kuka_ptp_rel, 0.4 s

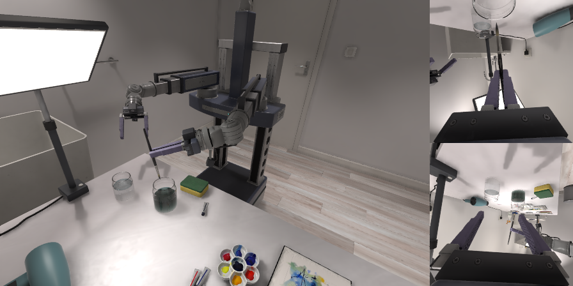R joints 5 56 56 56 -60 -71, 694 -56 169, 56 67 -49, -77 64 0, 80. L joints 17 98 120 73 -68 -83, 788 176 219, 62 -74 -28, 77 64 0, 7. Torso joints 556. Camera 1128 611 542, -74 -48 -48, -56 82 4

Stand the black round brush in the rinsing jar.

R: PTP_REL {A1 0.05, A2 -0.2, A3 -0.2, A4 0.29, A5 0.03, A6 -0.15}
L: PTP_REL {A1 0.00, A2 0.2, A3 0.2, A4 0.30, A5 0.03, A6 -0.10}
L: GRIP(0.0)
SET_torso({t1 -40.4})
